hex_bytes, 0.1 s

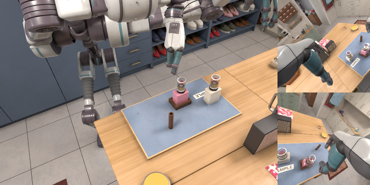R 97 502 644, -1 100 -2, -24 -2 -97, 40, tips 20 16 144, 22 99 145, 9 54 93. L 395 372 746, 0 100 0, -13 0 99, 119, tips 21 14 152, 30 -130 154, 6 -130 154. Camera 1606, -6 70 71, 100 8 0

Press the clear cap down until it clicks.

738852773800800800AE680D8097F48008008008008008008007FF800800800800000800800800800800800800800800
